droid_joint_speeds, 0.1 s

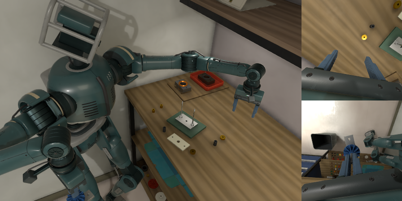R joints 130 77 -104 122 -69 106 -33, 330 -330 270, 0 0 -100, -98 18 0, 7. L joints 89 42 -75 47 80 -100 -81, 589 425 176, 0 0 -100, -100 -10 0, 76. Torso joints 377. Base. Camera 747 -537 930, -45 64 -62, 81 58 1

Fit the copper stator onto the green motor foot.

[-0.01, -0.01, -0.01, -0.02, -0.01, -0.01, -0.01, 1.00, 0.00, -0.02, -0.01, -0.03, 0.00, 0.00, -0.01, 0.31, 0.000, 0.010, -0.013, 0.08]
